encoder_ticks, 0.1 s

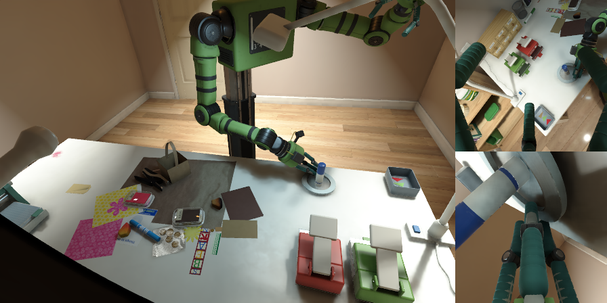R joints -4 10 -21 98 -137 47 -135, 447 -9 778, 48 65 -59, -35 -48 -81, 20. L joints 61 45 -19 101 -70 87 -28, 482 139 1256, 17 -87 -46, -98 -18 -1, 102. Torso joints 780. Camera 895 -568 1385, -73 34 -60, 48 87 -9
2006,2165,1808,3162,491,2585,507,20,2737,2559,1836,3198,1257,3041,1731,102,780

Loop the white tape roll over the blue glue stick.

2008,2166,1804,3142,499,2568,494,0,2737,2559,1836,3198,1257,3041,1731,102,781
